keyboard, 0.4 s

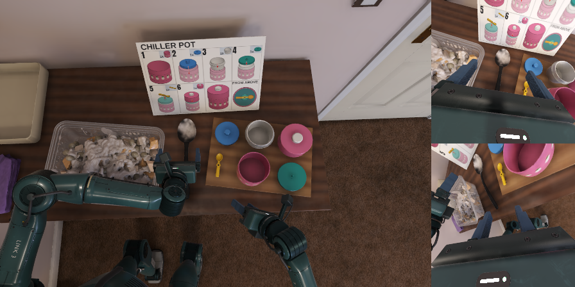R 79 862 38, -46 77 45, 80 58 -16, 50. L -118 858 202, -3 65 76, 100 2 2, 106. Base. Camera 1904, 0 97 26, 100 0 0

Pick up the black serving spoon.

L> f79 x53
